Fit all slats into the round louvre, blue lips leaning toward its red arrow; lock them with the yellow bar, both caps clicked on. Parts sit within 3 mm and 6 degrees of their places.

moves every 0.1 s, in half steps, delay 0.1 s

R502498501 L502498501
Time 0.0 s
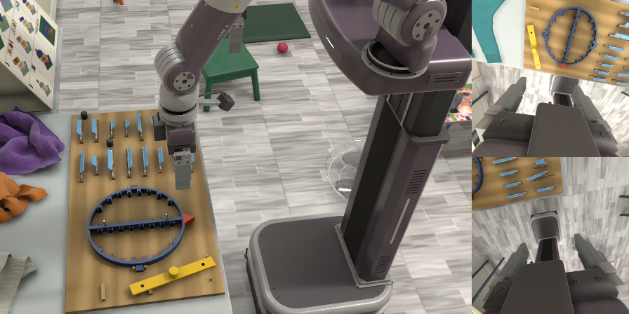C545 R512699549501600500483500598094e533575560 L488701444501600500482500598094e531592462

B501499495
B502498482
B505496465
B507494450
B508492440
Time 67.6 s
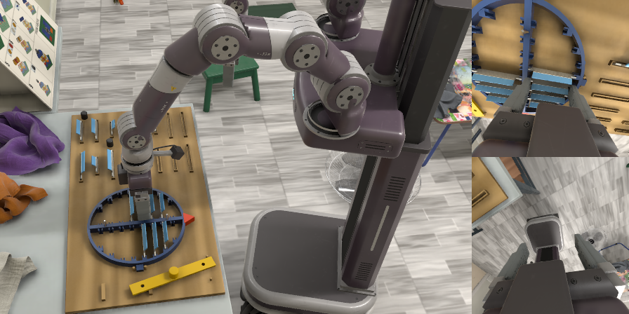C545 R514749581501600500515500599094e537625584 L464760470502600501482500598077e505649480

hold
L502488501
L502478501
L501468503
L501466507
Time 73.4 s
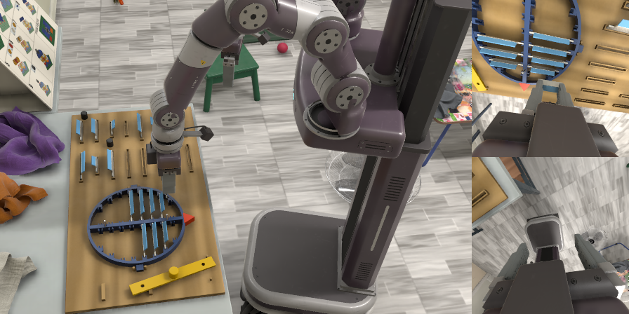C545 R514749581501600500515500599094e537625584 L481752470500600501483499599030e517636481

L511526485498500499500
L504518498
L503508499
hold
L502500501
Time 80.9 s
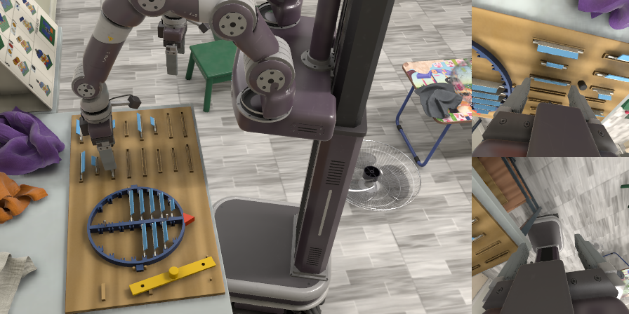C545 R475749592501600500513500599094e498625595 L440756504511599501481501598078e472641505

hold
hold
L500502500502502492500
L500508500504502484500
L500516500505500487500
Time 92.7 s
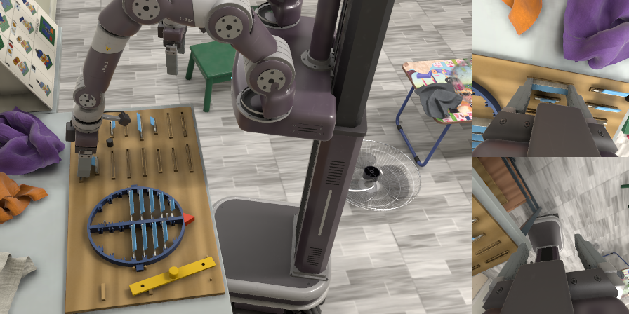C545 R475749592501600500513500599094e498625595 L423761501482598498482499598069e469645504

hold
hold
L502484501
L503468499500500500500
L507452492
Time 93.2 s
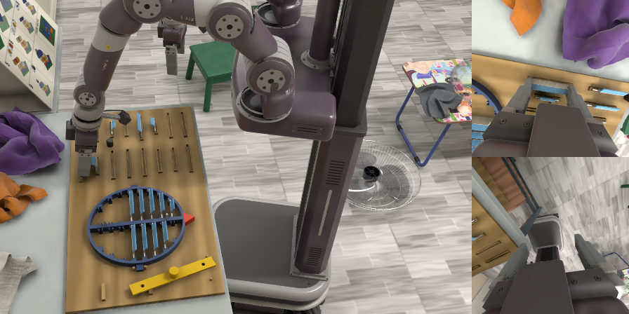C545 R475749592501600500513500599094e498625595 L423758501481598498482499598069e471642505

L515448478499500497500
L532458447499500493500
L549472413500500491500
L561486392501500489500
L569496383500500488500
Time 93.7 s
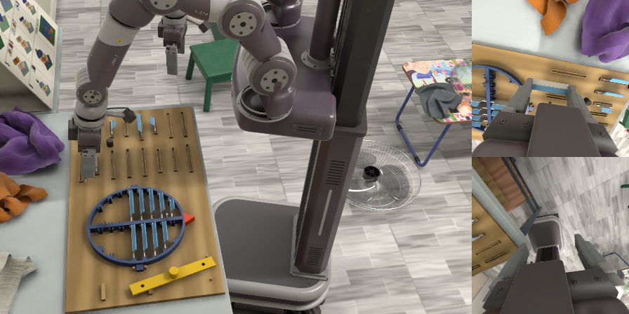C545 R475749592501600500513500599094e498625595 L433749484487599499482498598069e479635494

L571500379500500488500
L573500380501500487500
L571502384499500486500
L566504388498500487500
L555510407499500490500
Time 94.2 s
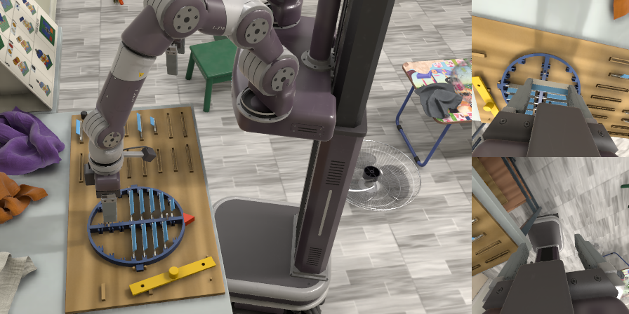C545 R475749592501600500513500599094e498625595 L451750452497600501482499598069e486636475

L543520432498500492500
L526526462
L511526485
L505518496
L503508499
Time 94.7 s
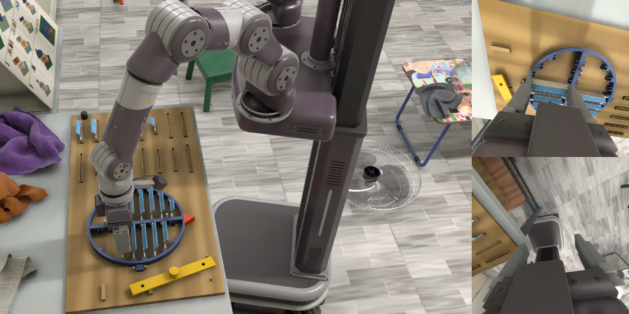C545 R475749592501600500513500599094e498625595 L456756442501600500482500598069e486641468

hold
hold
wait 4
L501498503
L499500506503498499500
L499502506
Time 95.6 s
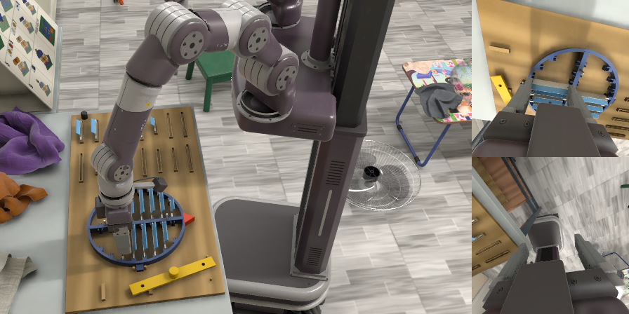C545 R475749592501600500513500599094e498625595 L456756442501600501482500598069e486642468

L500504504
L501504503
L501504503
L502506504
L502508504
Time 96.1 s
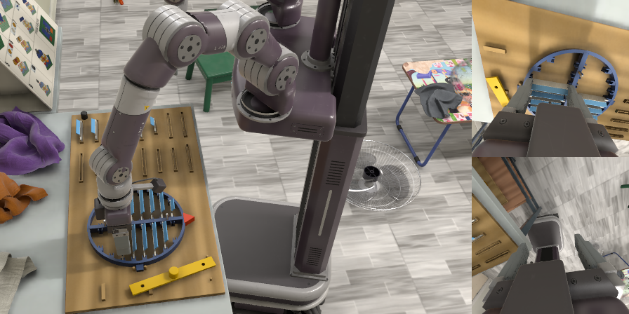C545 R475749592501600500513500599094e498625595 L456758443502600501481499598069e485643468

L503508502
L503508502
L503506502
hold
hold
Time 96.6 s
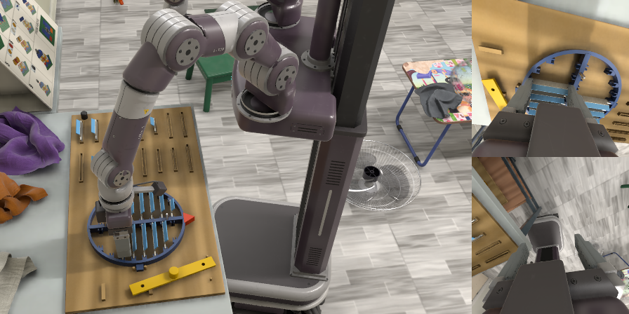C545 R475749592501600500513500599094e498625595 L456760443501600501481499598069e484644467

L504500500498498499510
L504500500498498499508
hold
hold
hold
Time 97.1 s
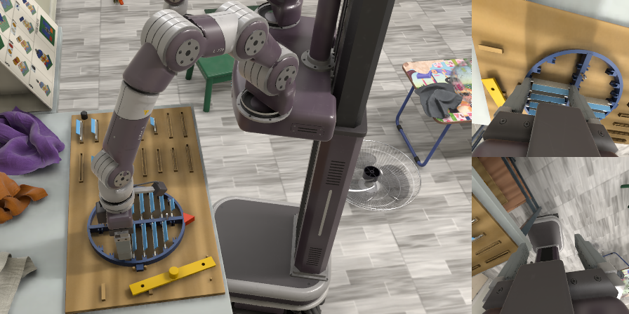C545 R475749592501600500513500599094e498625595 L456760443502600501480499598077e484645467

hold
hold
hold
L501488503
L501478503
L502470504
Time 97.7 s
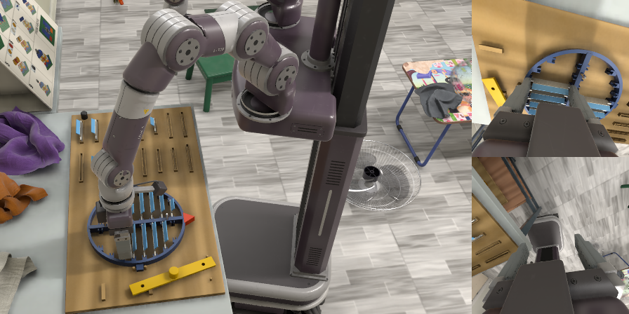C545 R475749592501600500513500599094e498625595 L456758443502600501480500598077e485643468

L502466508
L501470531
L500480557
L498490589501502498500
L497496611
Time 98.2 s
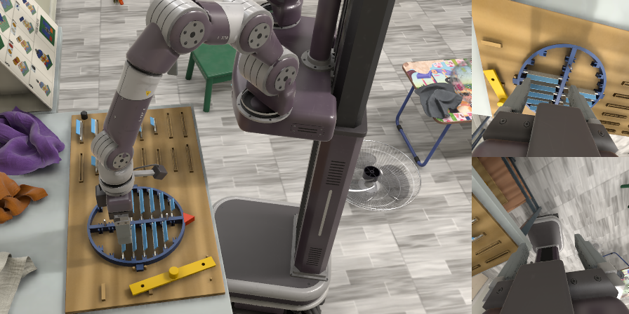C545 R475749592501600500513500599094e498625595 L456753452502600500481500598077e486636476

L496498624
L498498630
L499498628
Re502500501 L499498628503500499500e482488572
L499498628
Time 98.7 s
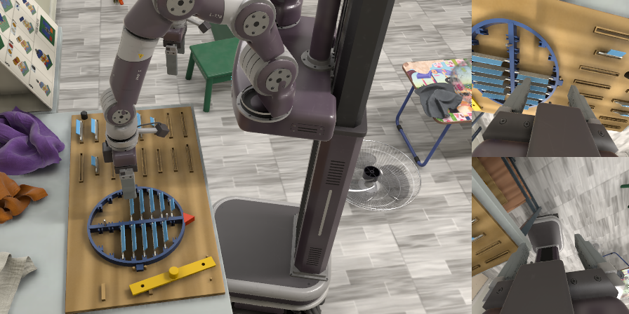C545 R475749592501600500513500599094e498625595 L455752485503600500481501598077e482632496

L498500630503502499500
L498500630
L499498628
L498498625503500499500
L497500618504500498500
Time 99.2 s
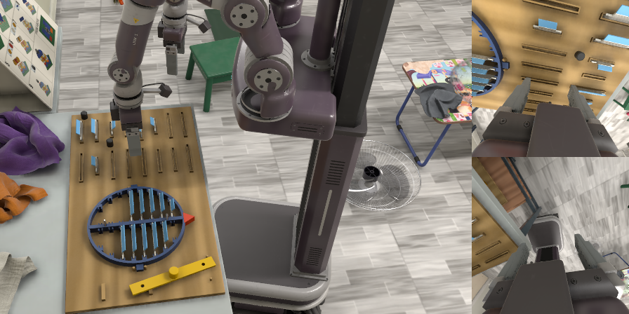C545 R475749592501600500513500599094e498625595 L454752523503600499482501598077e481632518

L498506597
L498510572
L499512543
L501514519
L502510505
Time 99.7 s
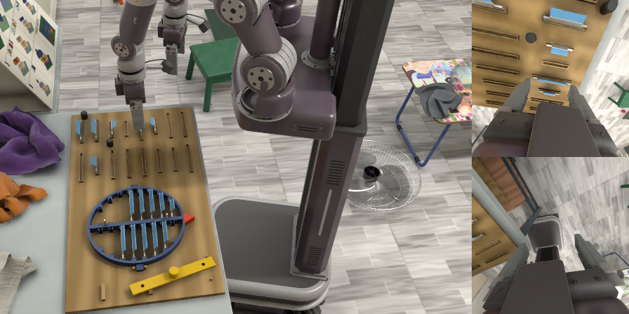C545 R475749592501600500513500599094e498625595 L454755539504600500482501598077e480635528

hold
hold
hold
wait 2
L501500498
hold
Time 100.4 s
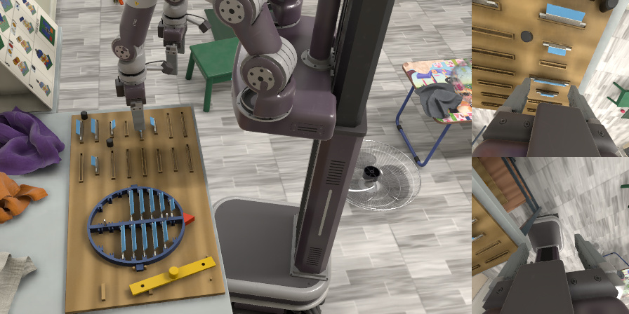C545 R475749592501600500513500599094e498625595 L454756539504600501482500598077e479636528

hold
hold
L501512498499502502500
L501524498498502503500
L503524499498500503500
L503516499
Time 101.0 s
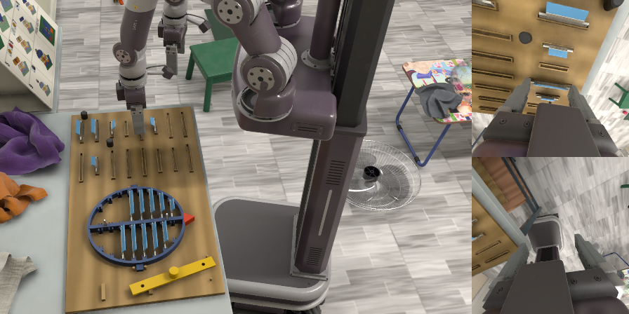C545 R475749592501600500513500599094e498625595 L454761539503600500483501598077e478639529

L503508499
hold
hold
L502498501502500501487
hold
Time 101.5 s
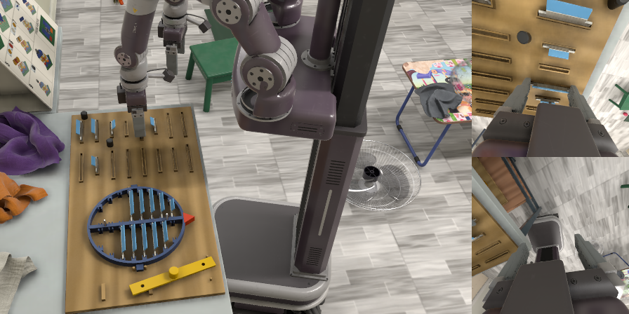C545 R475749592501600500513500599094e498625595 L454761539502600500483500598069e477640529

L501500498
L501500498500500500492
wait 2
L503486499
L501470498
L502454492500492500500
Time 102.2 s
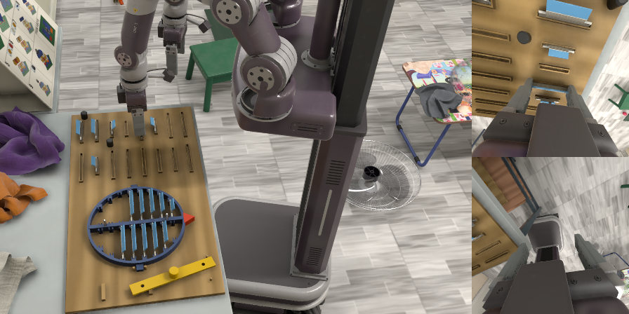C545 R475749592501600500513500599094e498625595 L454759539502600500483500598069e479637529

L501448482500478500500
L501458462500450500500
L500474440500422500500
L500488424498404499500
L500496415498396499500
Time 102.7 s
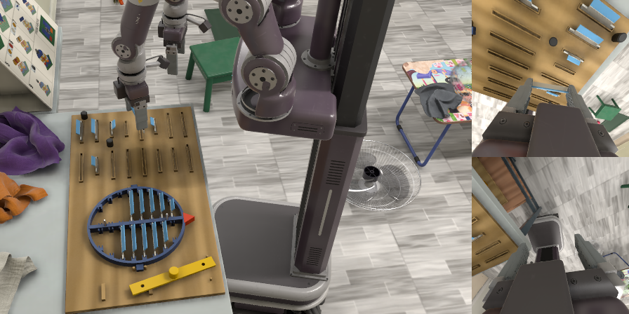C545 R475749592501600500513500599094e498625595 L453749529502600502441500581069e483630519

L500498410500390500500
L500498410500388500500
L501500413498390499500
L499500412498390499500
L499500412499390502500
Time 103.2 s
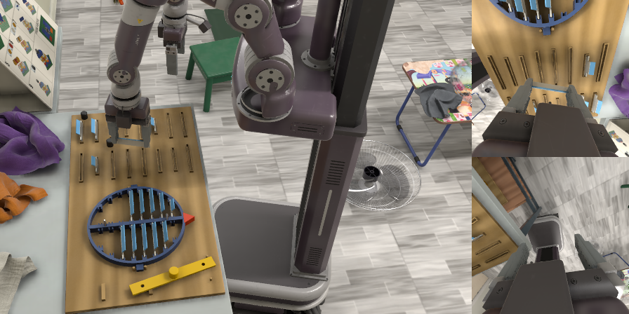C545 R475749592501600500513500599094e498625595 L453749505501600503400501490069e483629504

L499500412497390501500
L500500410498390499500
L499500412497390501500
L499498412497390501500
L501502418497398501500
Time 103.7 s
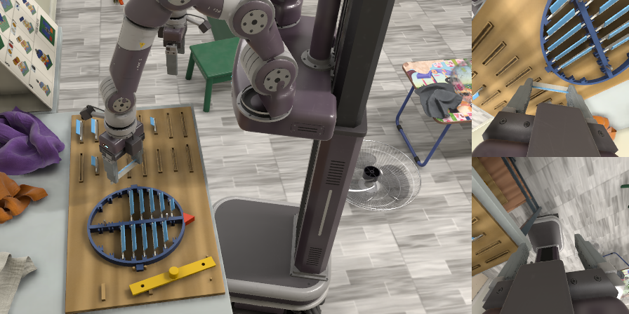C545 R475749592501600500513500599094e498625595 L452749479498600502468501405069e484631490

L501510434497416501500
L503520451499438502500
L500526472499464502500
L500526488498484499500
L501518498
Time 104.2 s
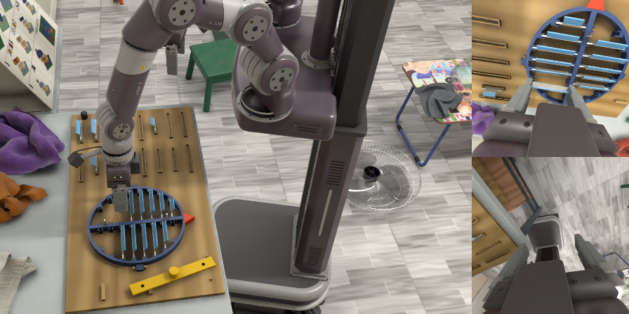C545 R475749592501600500513500599094e498625595 L452754467497600500517501401069e482636482

L502508501
hold
hold
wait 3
L502496504
hold
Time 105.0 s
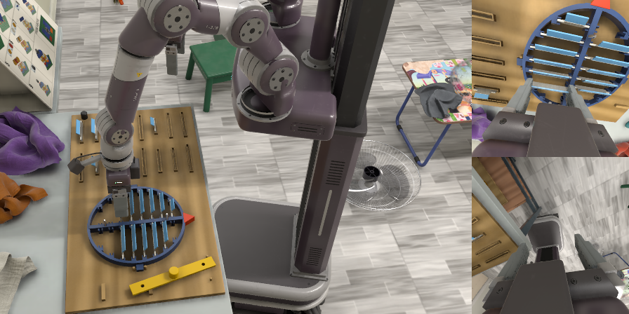C545 R475749592501600500513500599094e498625595 L452756467498600500518500402069e481637482

hold
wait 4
L501500503
L498500503501500498500
L498502503
L499504502501500498500
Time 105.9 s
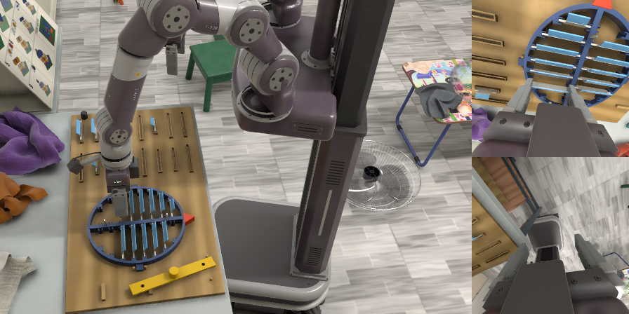C545 R475749592501600500513500599094e498625595 L451757468499600500518500402069e480637482

L502506501
L503506499
L503506499
L503506502
L503508502
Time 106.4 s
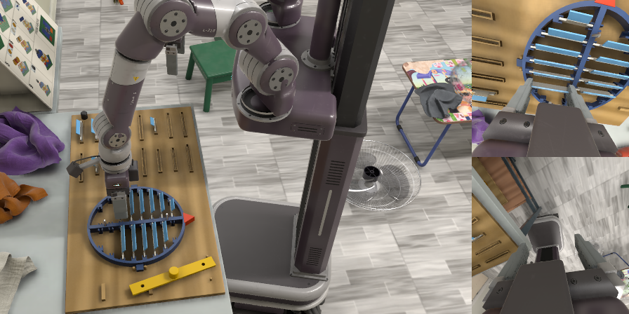C545 R475749592501600500513500599094e498625595 L451759468499600501518501402069e479639481

L503508502
L503506502
hold
hold
hold
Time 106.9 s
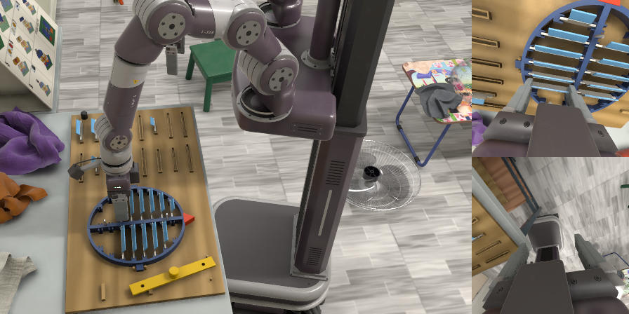C545 R475749592501600500513500599094e498625595 L451760468499600500518500402069e479640481

L503498502500500500510
L503500502500500500508
hold
hold
hold
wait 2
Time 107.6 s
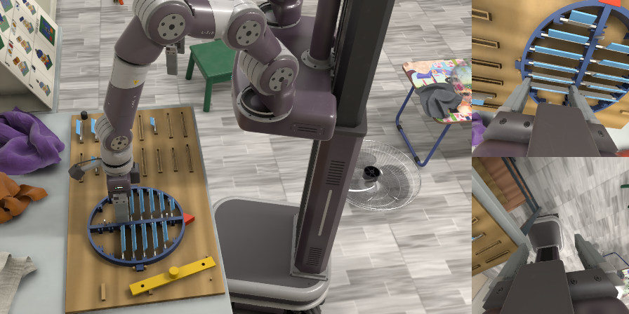C545 R475749592501600500513500599094e498625595 L452761468499600500518501402077e479640481

L502488501
L502478501
L501468503
L501464507500506500500
L494472519500524500500
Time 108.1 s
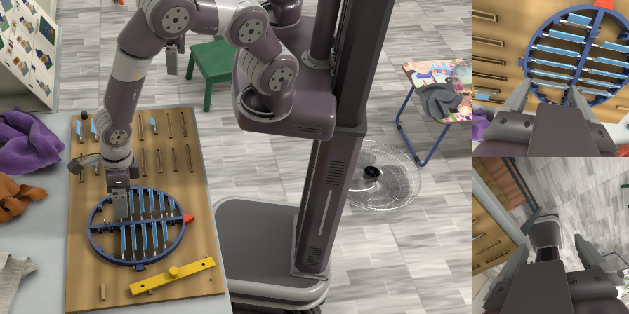C545 R475749592501600500513500599094e498625595 L451754469499600500514500401077e481636483

L487482534500546500500
L479490553500570500500
L473496568500590500500
L471498575502600501500
L470498577502602501500
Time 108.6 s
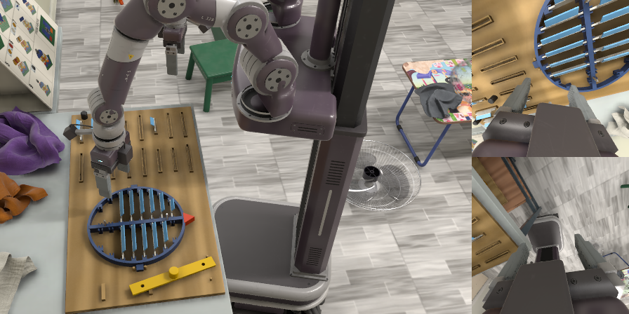C545 R475749592501600500513500599094e498625595 L444752485499600501441501419077e479635492

L470498577502604501500
L470498577502604501500
L470498577502604501500
L469500579503604499500
L470500577503602499500
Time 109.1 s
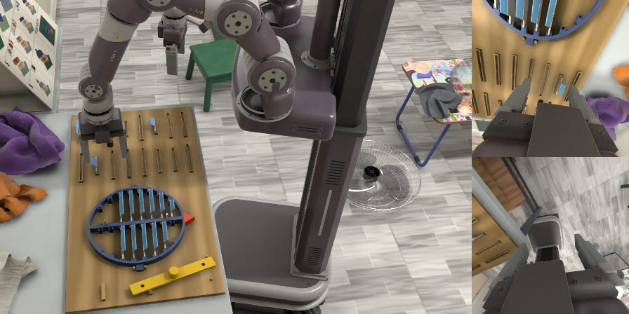C545 R475749592501600500513500599094e498625595 L437753504501600502400501495077e474637505

L470498577504602500500
L470498577504602500500
L471500575503604499500
L470500573500602500500
L472500569502596501500
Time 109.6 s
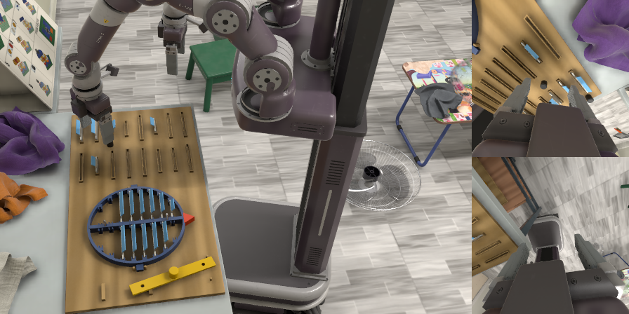C545 R475749592501600500513500599094e498625595 L428753526504600501447502585077e470642517

L479504557503576499500
L485510542501556498500
L491512525500534500500
L497510510502514501500
L502506501
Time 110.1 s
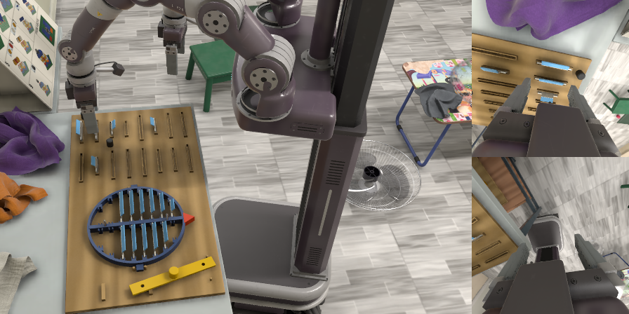C545 R475749592501600500513500599094e498625595 L424755534505600500482501598077e467647523

L501502498
hold
hold
hold
L502512501501500498485
L500522500502502497500
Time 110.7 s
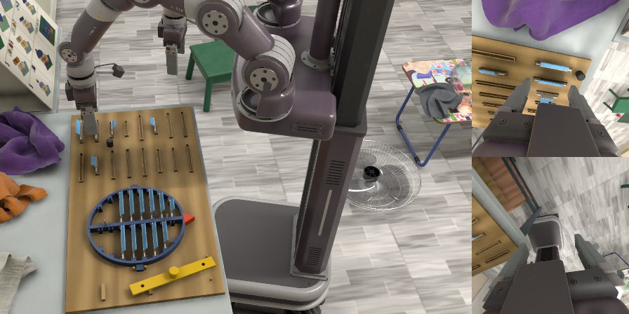C545 R475749592501600500513500599094e498625595 L424756534505600501482500598077e466648523

L500524500
L500518500500500500500
L502508501
hold
hold
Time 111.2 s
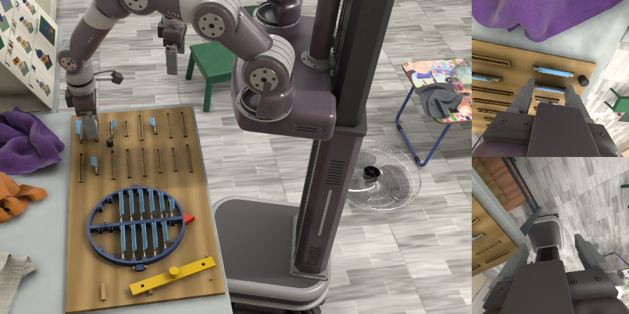C545 R475749592501600500513500599094e498625595 L424761534507600501482500598062e465651523

hold
L501498498500500500486
hold
hold
hold
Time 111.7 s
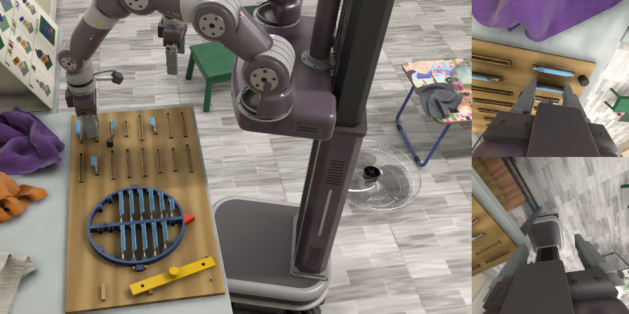C545 R475749592501600500513500599094e498625595 L424761534507600501482500598053e465652523

L502498501500500500492
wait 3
L502486501
L501470498500498500500
L505456491499492502500
L510450478499478502500
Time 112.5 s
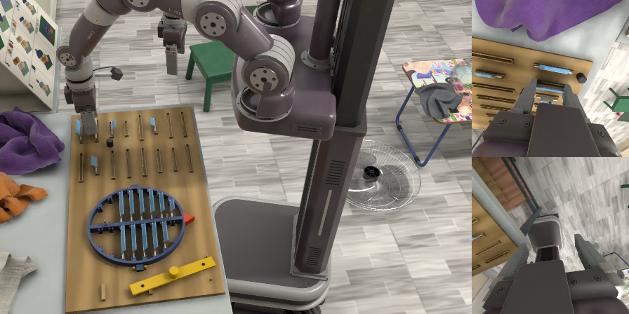C545 R475749592501600500513500599094e498625595 L424755533506600501480500598053e467647523

L516460452499450502500
L524474422498424503500
L528486401497404505500
L532494392495394504500
L534498388494390503500
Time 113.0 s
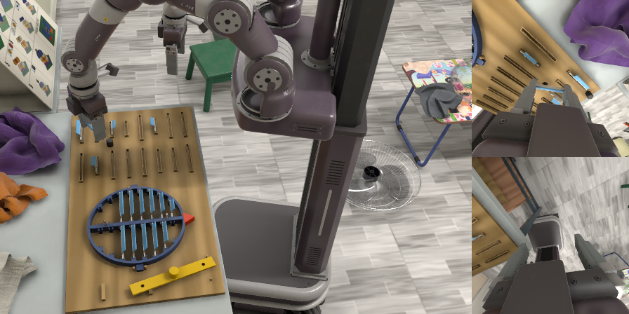C545 R475749592501600500513500599094e498625595 L430749512501600502419500559053e473638510

L535500389493390501500
L535498389493390501500
L535498386491390500500
L536500387492390498500
L536500387493390496500
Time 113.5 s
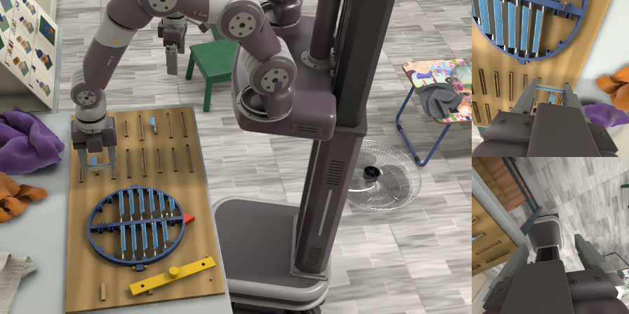C545 R475749592501600500513500599094e498625595 L439749481502600498409501459053e477636493

L538498388492390493500
L538498388492390493500
L536500392494392494500
L535502398497398494500
L530510418497416494500
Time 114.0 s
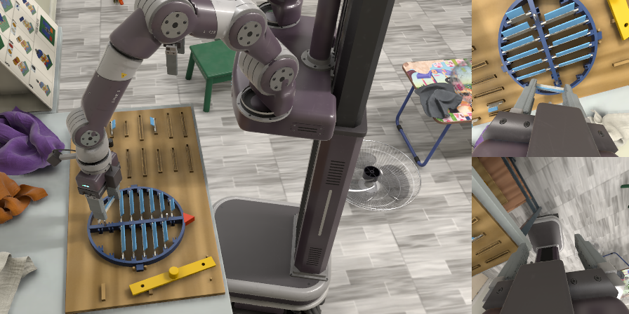C545 R475749592501600500513500599094e498625595 L448750452510599500486502401053e481640476

L522518441498438495500
L513524466498464496500
L506524485498484499500
L504516498
L502506501
